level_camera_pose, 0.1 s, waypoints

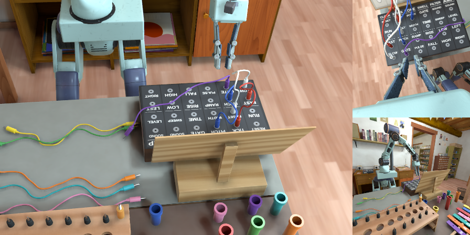R 177 797 904, -1 90 -44, -99 -7 -13, 20. Base. Camera 933, 4 76 65, 100 -5 0
R544699476499590456401493487020 B500500500

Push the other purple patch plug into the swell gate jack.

R525694473498595469413483453021
